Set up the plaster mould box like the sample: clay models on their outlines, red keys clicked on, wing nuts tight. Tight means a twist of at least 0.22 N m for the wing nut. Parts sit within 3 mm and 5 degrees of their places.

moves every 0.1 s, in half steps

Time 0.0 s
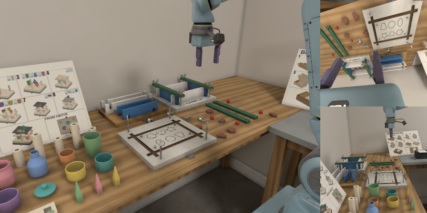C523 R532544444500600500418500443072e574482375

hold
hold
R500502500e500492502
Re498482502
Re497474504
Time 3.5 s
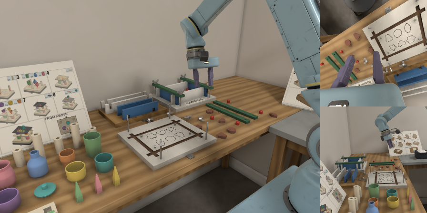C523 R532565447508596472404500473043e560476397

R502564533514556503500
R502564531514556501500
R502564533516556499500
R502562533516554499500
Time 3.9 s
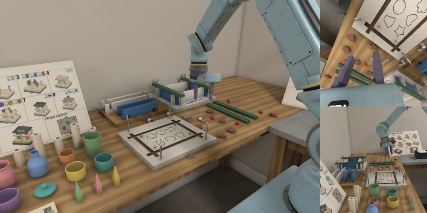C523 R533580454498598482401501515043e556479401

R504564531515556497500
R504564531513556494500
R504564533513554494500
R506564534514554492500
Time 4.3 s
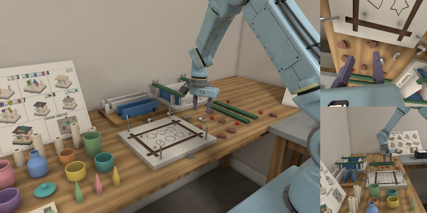C523 R534594462497600494416501554043e550486406

R506562532512552492500
R504554521509538494500
R504542511505520497500
R502522502502508498500
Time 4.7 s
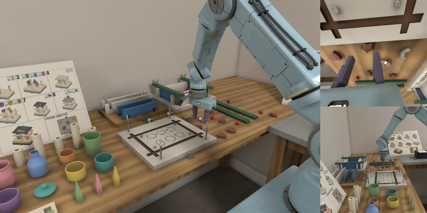C523 R535605465500600500431500573043e542493410

hold
hold
hold
R500514500
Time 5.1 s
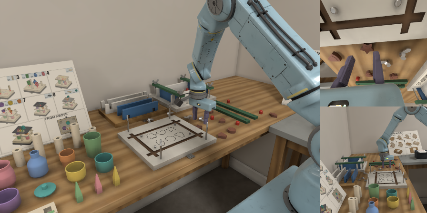C523 R535605465500600500432500573043e542494410

R498528500498498500500
R498532500
R500532500
R502524498
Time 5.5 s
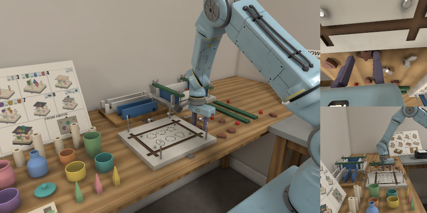C523 R535612465501600499431501573043e540498413

R502514498
hold
R500500498
R500500500500500500487
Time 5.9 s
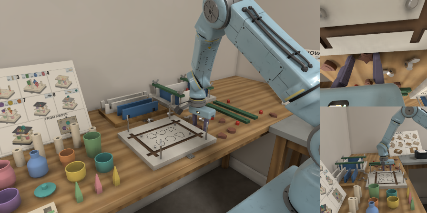C523 R535613465501600499431501573043e540499414

R500500500
hold
hold
R500500500500500500496
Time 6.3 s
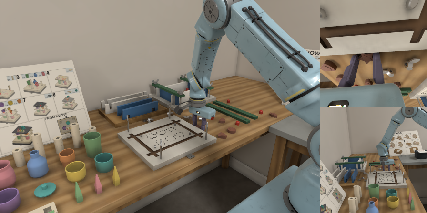C523 R535613465501600499431501573032e540499414

hold
hold
R500482500
R494466499500498500500
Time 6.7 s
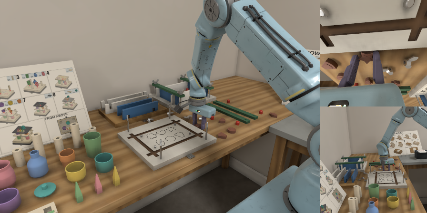C523 R535610465501600499431501572032e541498413

R473460491500488500500
R446466482500474500500
R424476472500462500500
R414490468500458500500
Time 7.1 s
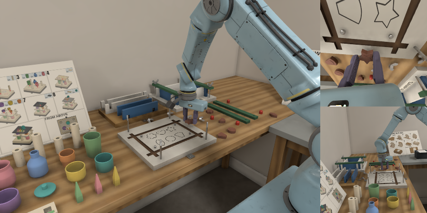C523 R522604461501600500417501556032e538494407

R408494469500456502500
R418498471500460500500
R441506479500472500500
R464512487500484500500
